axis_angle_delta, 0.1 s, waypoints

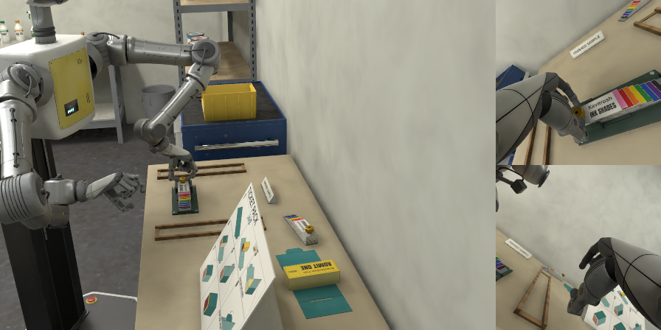R 382 -165 136, 76 18 -63, 58 26 77, 28, tips 15 20 122, 17 81 124, 7 47 80, -11 44 71. L 402 165 46, 0 -1 -100, -86 -51 0, 13, tips 16 -30 122, 20 -70 124, 7 -49 67, -11 -47 60. Base. Camera 1031 -1451 856, -21 89 -40, 98 22 -2

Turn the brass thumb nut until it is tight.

right position: 0.0 0.1 0.0; gripper: 2.8; thumb: 0.0 0.0 0.0; middle: 0.0 0.0 -0.1; ring: 0.0 0.0 -0.1
left position: 0.0 0.0 -0.1; rotation: 0.00 0.01 1.00 12.7; gripper: 1.5; thumb: 0.0 0.3 0.0; index: 0.0 -0.3 0.0; middle: 0.0 0.1 0.1; ring: 0.0 0.1 0.0
base: 0.0 0.1 0.0
